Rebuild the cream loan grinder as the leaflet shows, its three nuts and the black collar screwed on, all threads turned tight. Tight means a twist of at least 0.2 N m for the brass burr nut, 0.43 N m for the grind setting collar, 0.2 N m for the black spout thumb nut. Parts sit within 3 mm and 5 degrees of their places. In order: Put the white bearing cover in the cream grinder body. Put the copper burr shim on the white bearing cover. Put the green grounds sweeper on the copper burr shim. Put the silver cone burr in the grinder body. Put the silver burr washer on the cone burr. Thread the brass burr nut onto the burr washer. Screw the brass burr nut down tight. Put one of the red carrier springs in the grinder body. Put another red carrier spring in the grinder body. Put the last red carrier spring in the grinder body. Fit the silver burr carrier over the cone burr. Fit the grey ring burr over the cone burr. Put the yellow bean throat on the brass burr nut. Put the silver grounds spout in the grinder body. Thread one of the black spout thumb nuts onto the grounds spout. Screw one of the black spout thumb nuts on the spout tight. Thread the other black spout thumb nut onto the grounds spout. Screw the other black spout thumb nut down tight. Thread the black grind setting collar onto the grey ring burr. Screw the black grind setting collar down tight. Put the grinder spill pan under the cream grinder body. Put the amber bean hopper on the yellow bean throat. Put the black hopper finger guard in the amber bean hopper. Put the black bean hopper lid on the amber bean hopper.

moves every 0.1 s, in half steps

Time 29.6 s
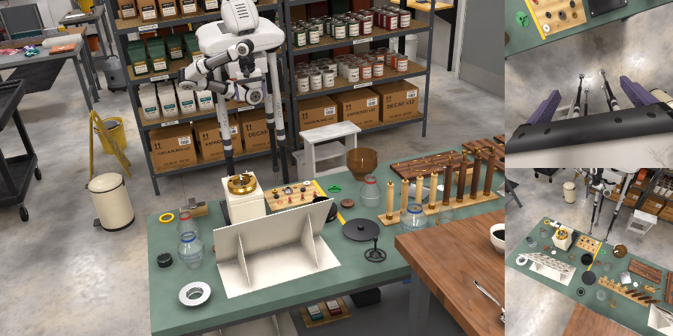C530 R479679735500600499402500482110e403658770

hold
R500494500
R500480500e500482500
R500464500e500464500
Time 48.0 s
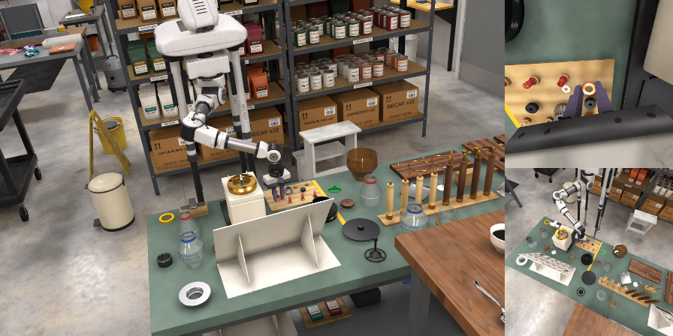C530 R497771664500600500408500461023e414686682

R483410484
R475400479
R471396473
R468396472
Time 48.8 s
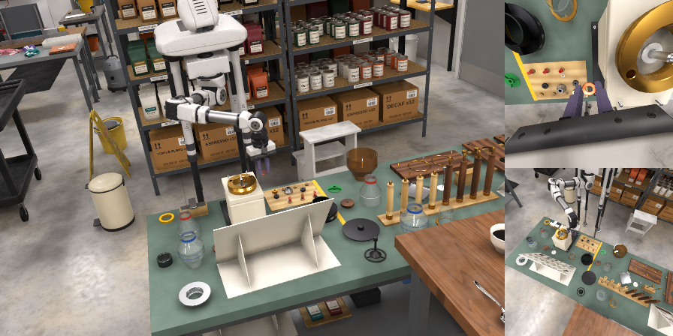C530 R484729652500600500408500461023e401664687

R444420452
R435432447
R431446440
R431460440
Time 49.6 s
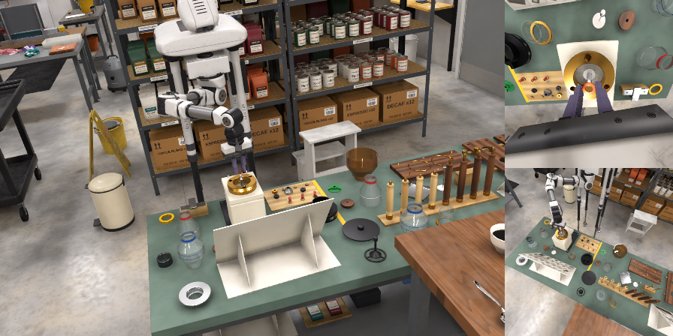C530 R463717634500600500408500462023e393660692

R498514499
hold
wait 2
R502500501
R502502501
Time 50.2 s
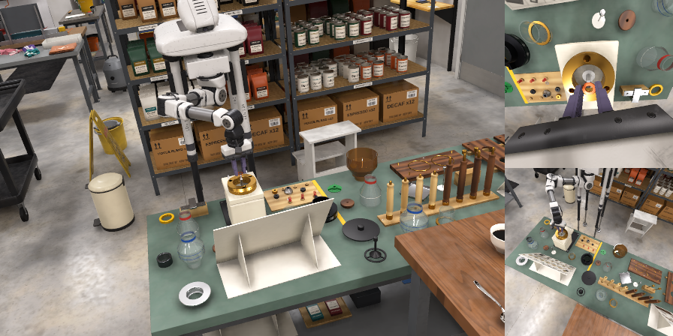C530 R462718634500600500407500462023e392661692

R502506501
R502512501
R501516502
R500518500
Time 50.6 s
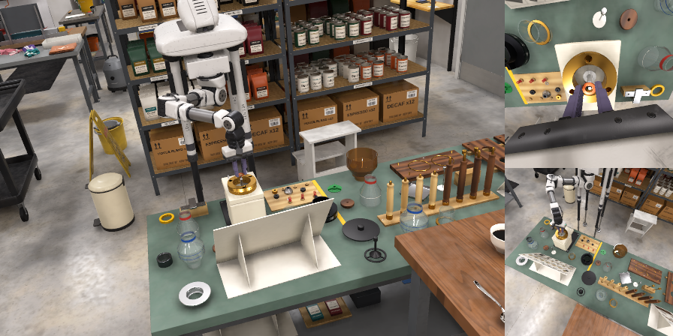C530 R463720634500600500407500462023e392662692

R500520500
R500522500
R500524500
R500526500
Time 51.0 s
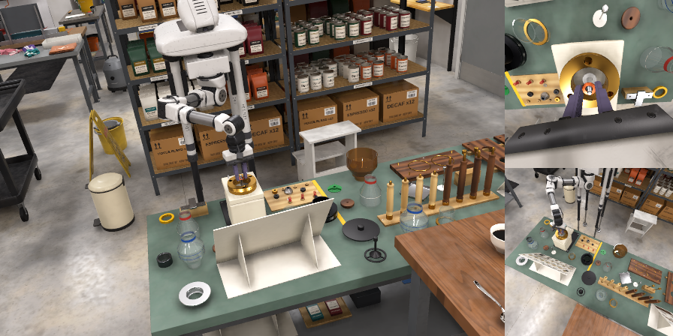C530 R463725634500600500407500462023e392664691

R501530502
R502536499
R502532499
R502526501
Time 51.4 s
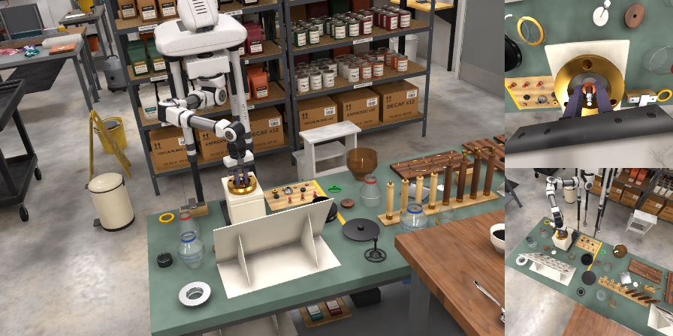C530 R463731634500600500407500462023e392667691

R502516499
R502508499
R502504501
hold
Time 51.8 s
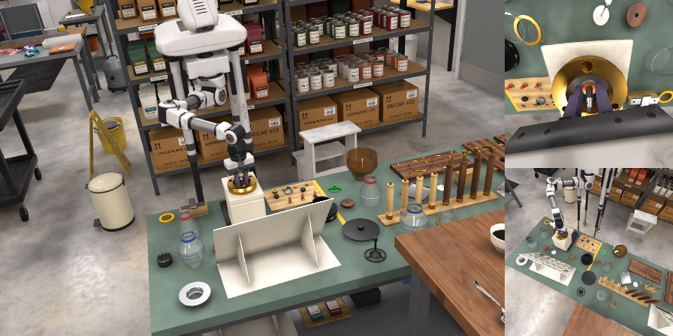C530 R463734634500600500407500462023e392668691

hold
hold
R502500499500498500510
hold
hold
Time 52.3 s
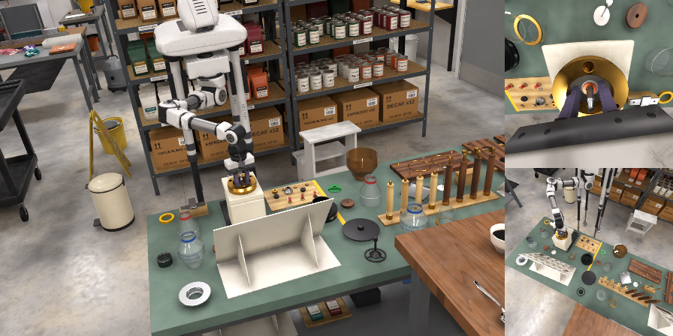C530 R463734634499600500408499461033e392668690

hold
R498492501
R498476501
R500448500
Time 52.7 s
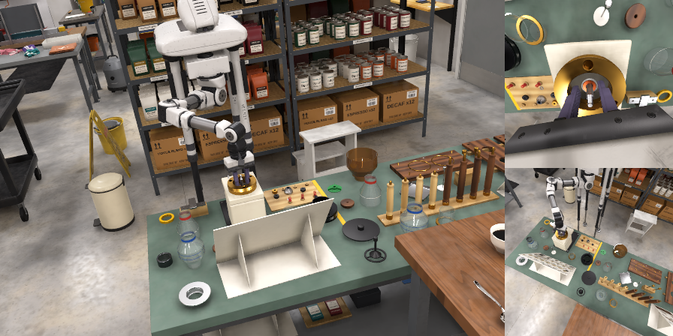C530 R463730635500600500408500461033e392667691

R499418498
R504402501
R512400505
R529426514
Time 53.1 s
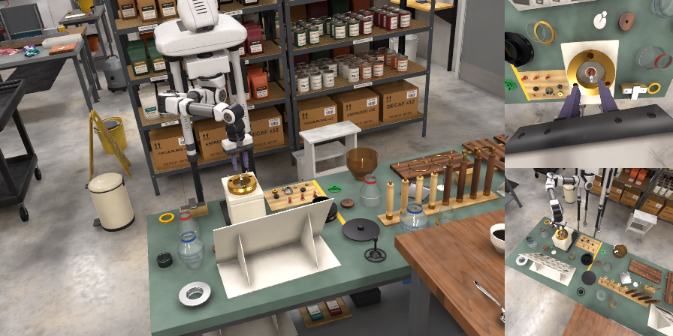C530 R465710635500600500408500461033e394659692

R554466525
R576508535
R588536542
R594548547
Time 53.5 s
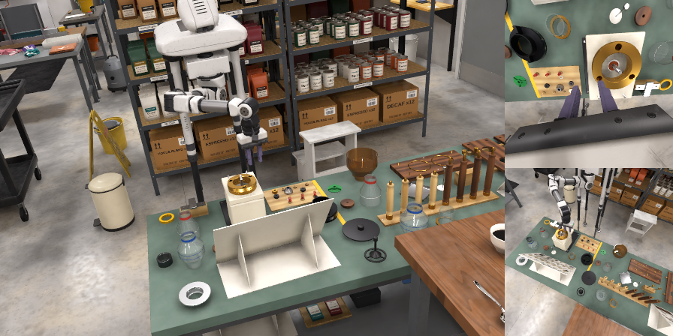C530 R481713643500600500408500461033e401657689

R594552547
R594552547e561514479
R594552547
R594552547
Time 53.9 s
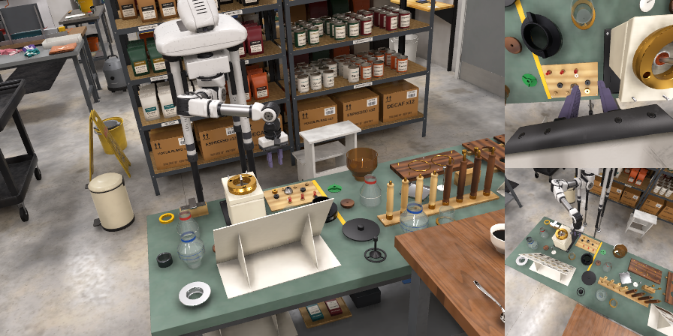C530 R501724653500600500408500461033e414661685

R594554547
R594552547
R594552547
R593552545
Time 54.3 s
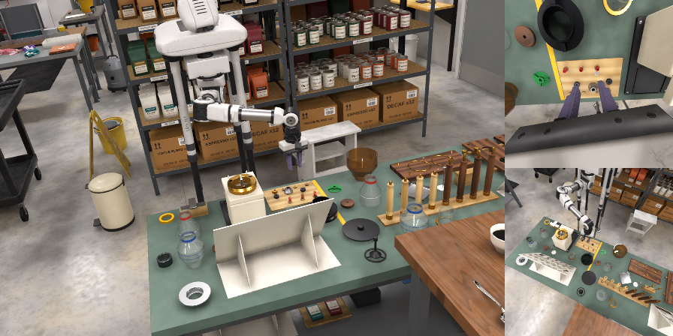C530 R521735663500600500408500461033e430666682

R593552545
R594552547
R594552547
R594552547
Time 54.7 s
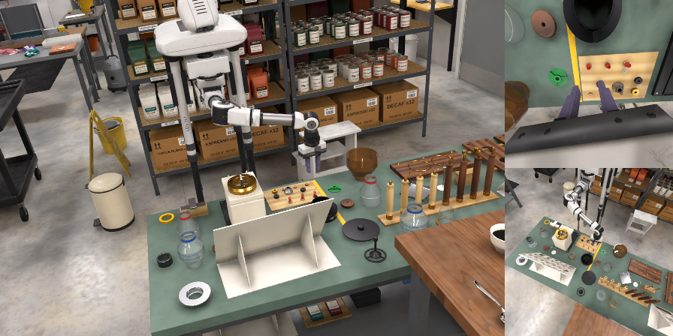C530 R541746672500600501408500461033e449673683

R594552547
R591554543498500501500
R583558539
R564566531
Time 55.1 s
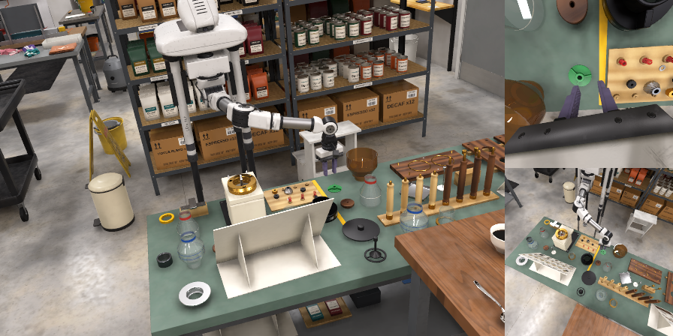C530 R559758681499600500408500461033e469681689

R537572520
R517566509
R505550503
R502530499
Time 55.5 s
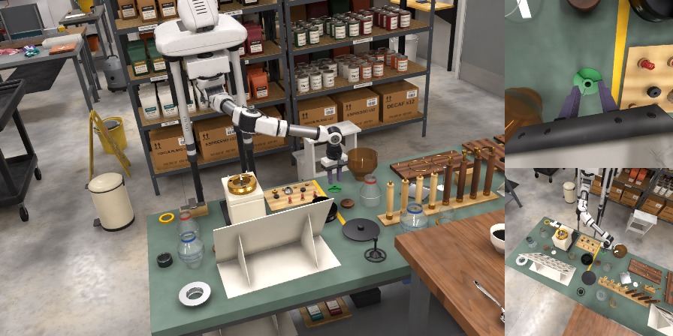C530 R563770683500600500408500461033e475689692

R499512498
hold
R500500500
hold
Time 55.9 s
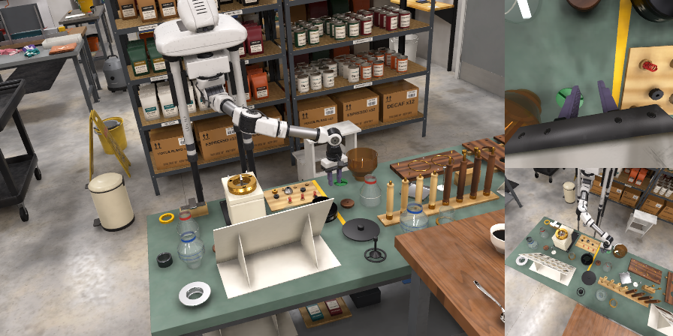C530 R563771683500600500408500461033e476690692

hold
hold
R499500504500514500500
R500500508500532500500
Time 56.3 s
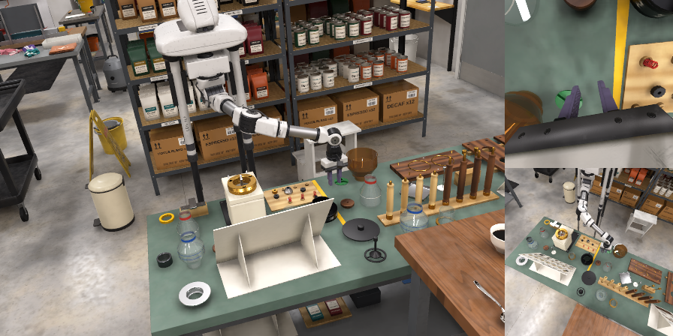C530 R563771684500600500405500468033e476690692

R500500515500556500500
R502498520498576501500
R501498523498590501500
R501498525498596501500
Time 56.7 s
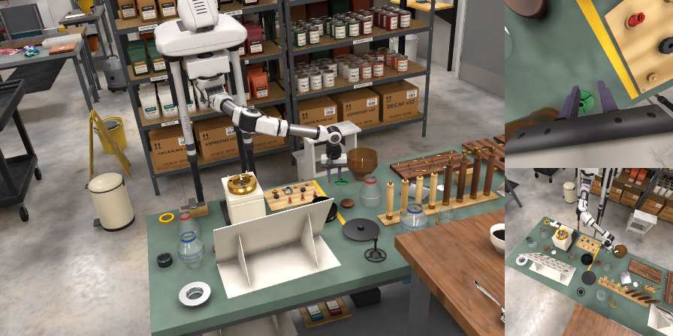C530 R563771688500600500403500524033e476689692

R501500525500598500500
R502500527500596500500
R501500525498594501500
R501498523499586502500
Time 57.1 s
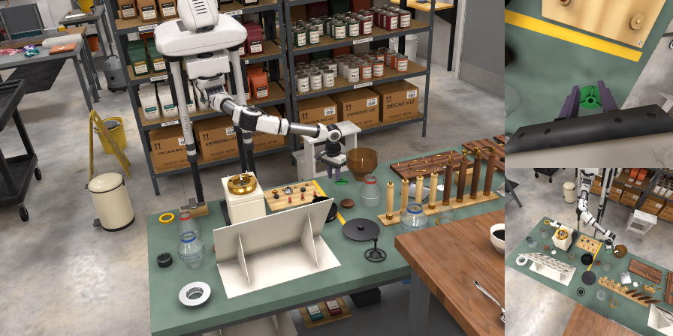C530 R563771693500600500440500580033e476688693

R501498516500566500500
R502500512500544500500
R500500506500522500500
hold
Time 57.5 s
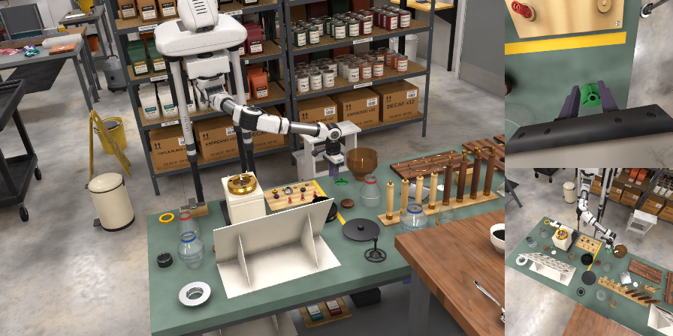C530 R563771696500600500465500594033e476687693

hold
R499500498500500500500
R502500499
R504502501
R510504505
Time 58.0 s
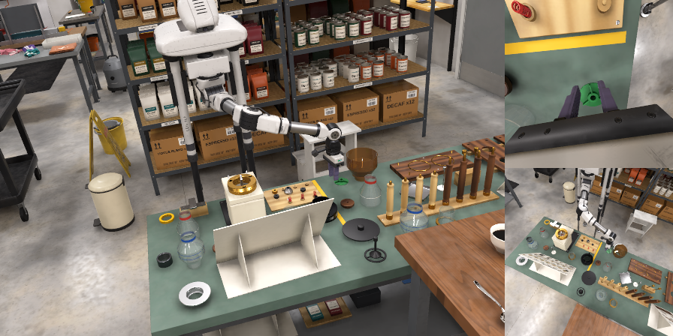C530 R564771695500600500465500594033e477687693

R519506507
R526508511
R528510510
R526512511
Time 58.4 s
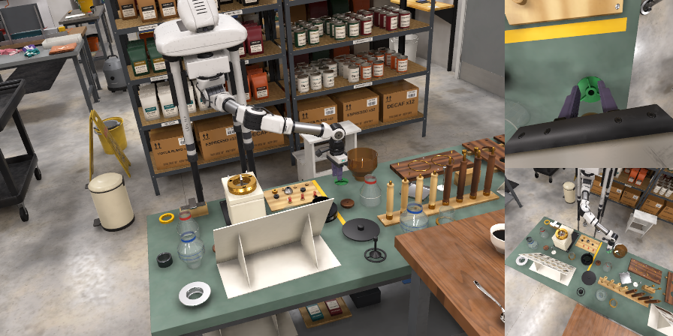C530 R569773697500600500465500594033e481689696

R519514507
R512518505
R504522501
R502522501
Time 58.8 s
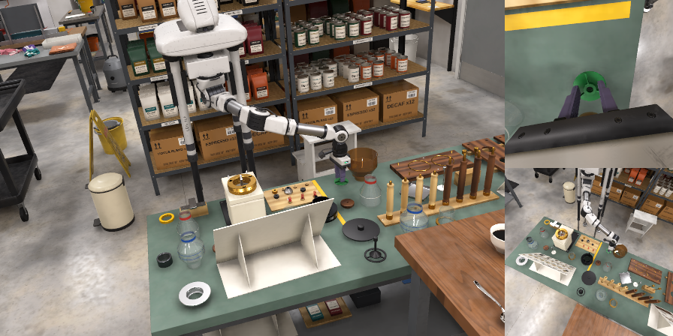C530 R571776699500600500465500594033e485692699

R502516499
R500510500
hold
hold
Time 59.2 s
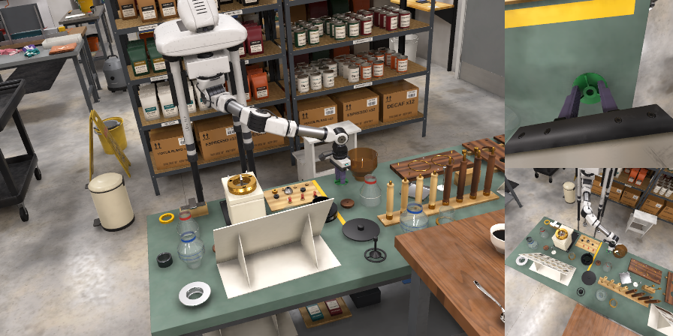C530 R572779698500600500465500594033e485693699

hold
R500502500500500500467
hold
hold
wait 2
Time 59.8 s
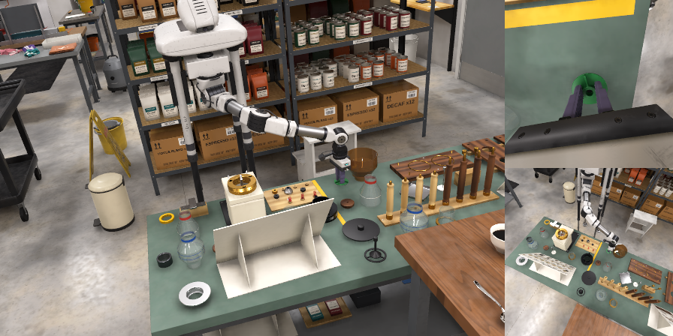C530 R572779698500600500465500594023e485693699

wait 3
R498496499
R493486498
R483472493
R469460487
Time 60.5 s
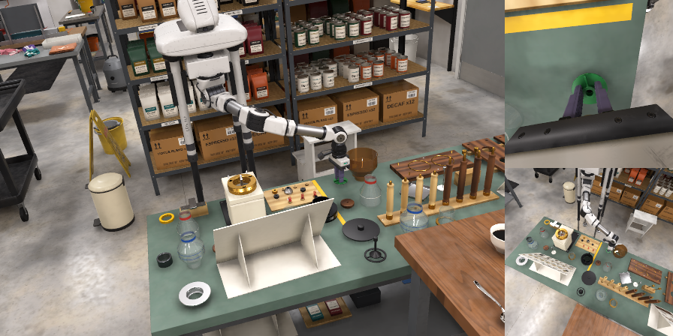C530 R570776698500600500465500594023e483691697

R451450477500496500500
R436448469501490502500
R424446458502482501500
R418446452502476499500
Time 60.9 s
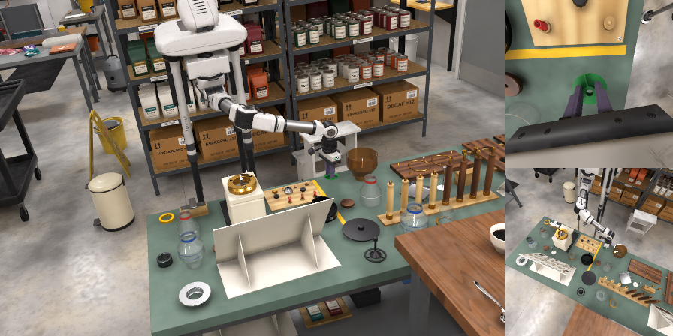C530 R557765692500600500458500591023e470683689

R415446447502472499500
R412446445501470502500
R412446445501470502500
R412448445500470500500
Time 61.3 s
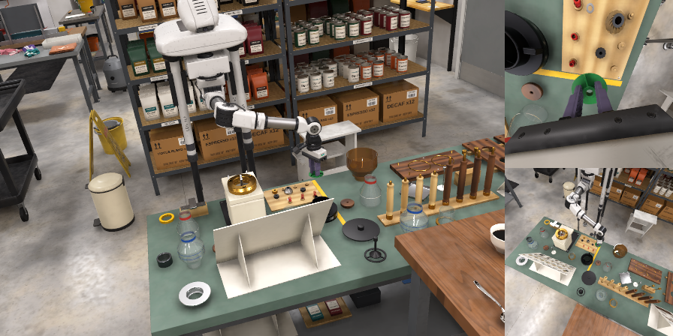C530 R539754680500600500440500580023e450675683

R412448445502470499500
R412446445502470499500
R411446448501472502500
R413446447500472500500
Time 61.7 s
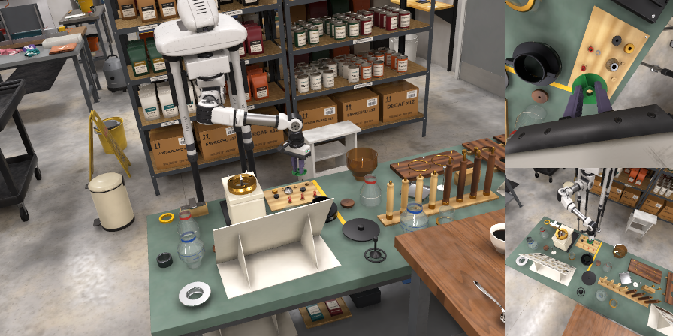C530 R520743669500600500424500565023e431669681

R412448445500470500500
R412448443500470500500
R412448445501472502500
R412446445501472502500
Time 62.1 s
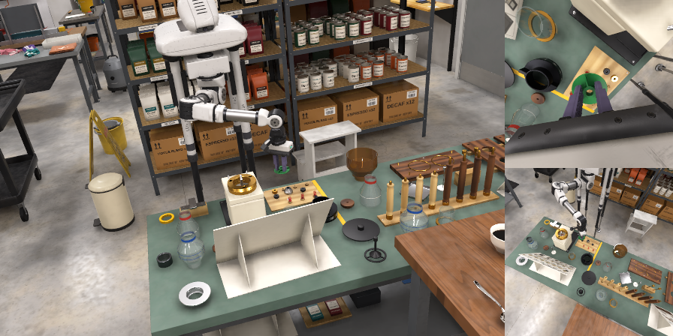C530 R501731657500600500412500547023e415664684

R412448445502470499500
R412448445502470499500
R412448445500470500500
R412448445500470500500
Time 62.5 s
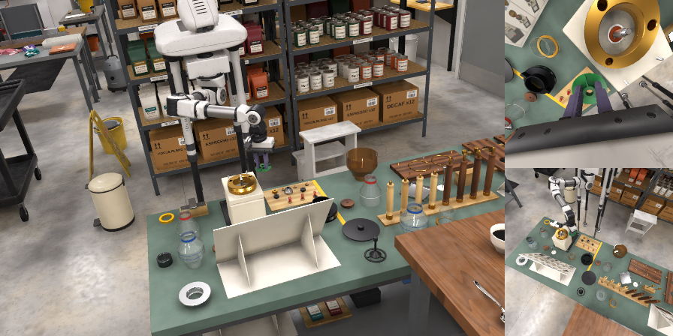C530 R482720646500600500404500527023e402661688

R415454447500472500500
R418462450500474500500
R433486460501478502500
R454508472500484500500
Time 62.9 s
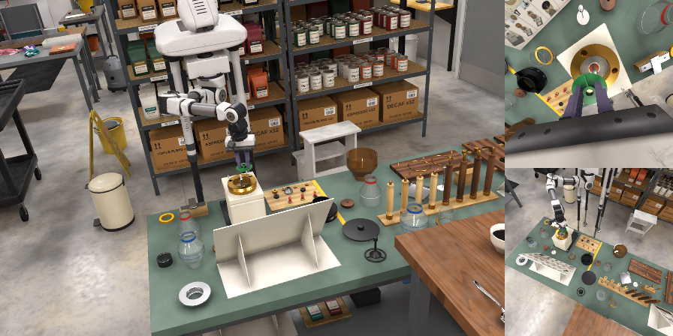C530 R465713636500600501400500508023e394660691

R476522484498492501500
R492524494
R500514500
hold
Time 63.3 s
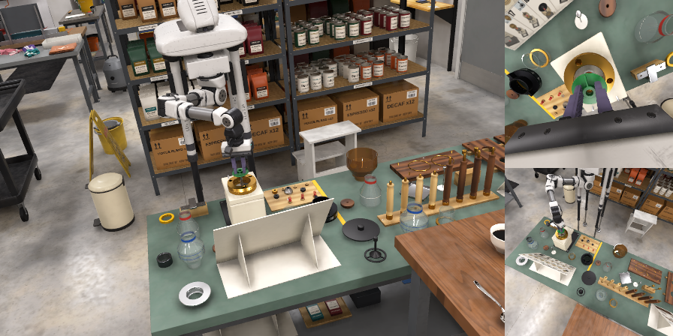C530 R462717634500600500400500505023e393662692

hold
R500502500
R500504500
R500508500
R499512498
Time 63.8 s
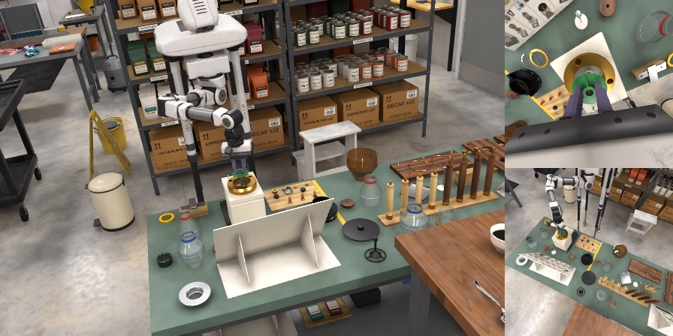C530 R462717634500600500400500505023e393662692

R500516500
R500518500
R500520500
R500522500
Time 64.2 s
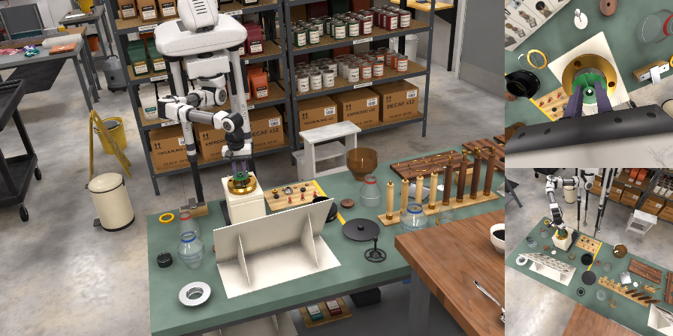C530 R462721633500600500400500505023e392664691

R500526500
R500528500
R501530502
R501532502
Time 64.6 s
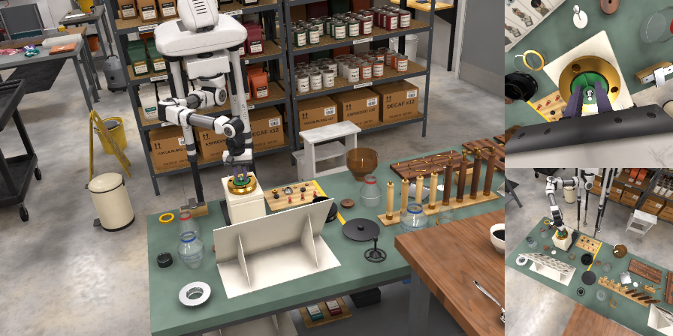C530 R462727633500600500400500505023e392667691

R500528500
R500524500
R500514500
R500508500
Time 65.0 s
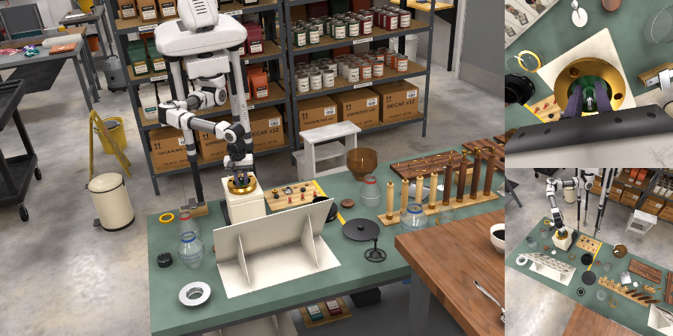C530 R462732633500600500400500505023e392669690

hold
hold
R500500500502498499510
R500500500502498499508
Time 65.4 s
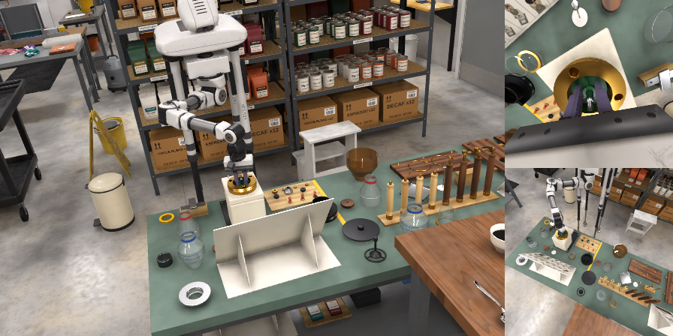C530 R462732633500600500400500504023e392669690

R500500500500500500500
hold
hold
hold
R500498500
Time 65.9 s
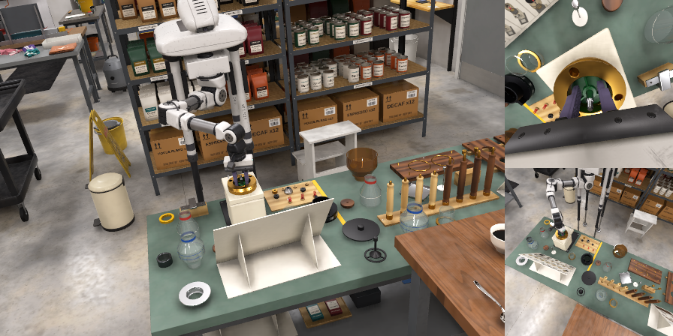C530 R462732633500600500400500504031e392669690

R500484500
R500464500
R500434500
R500412500
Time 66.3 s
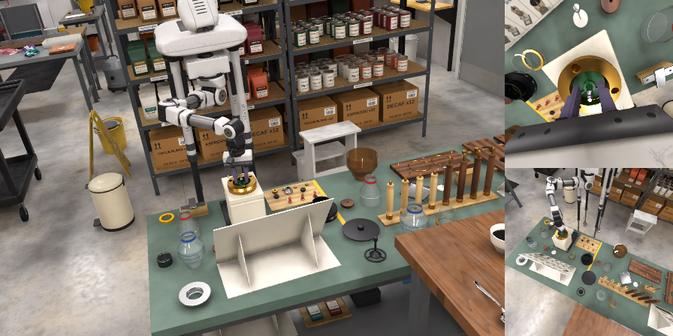C530 R462725633500600500400500504031e392666691

R506406506
R515420516500500500521
R533460534500498500500
R547502550
